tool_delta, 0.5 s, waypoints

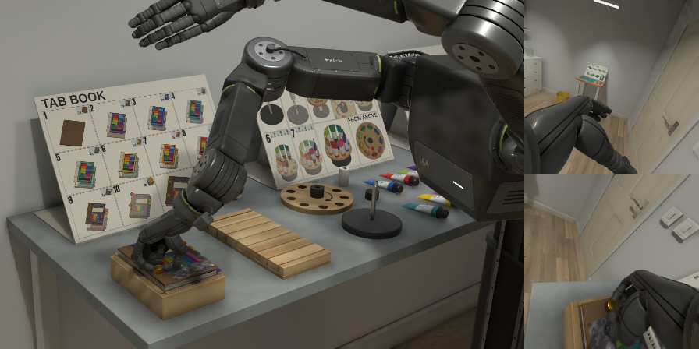R -147 583 1081, 1 100 0, -99 1 14, 4, tips 9 28 90, 15 51 91, 5 37 55, -8 33 49, -18 33 45. L -135 153 988, -79 53 32, 38 0 93, 81, tips 13 10 103, 18 -89 104, 3 -90 105, -11 -90 102, -24 -88 86. Base. Camera 643, 2 35 94, 100 -4 0

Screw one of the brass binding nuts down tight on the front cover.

R501500501500499454509t503493501i499506500m500500505r500500503l500500500 L500500500
